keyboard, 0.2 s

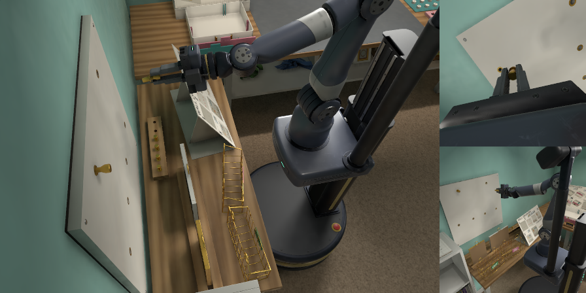R -162 574 628, -98 14 -10, 16 97 -16, 16. Base. Camera 1136, 0 81 58, 100 0 0

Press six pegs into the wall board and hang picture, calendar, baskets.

> a23 r30 s22 k3 e2 j3 x16
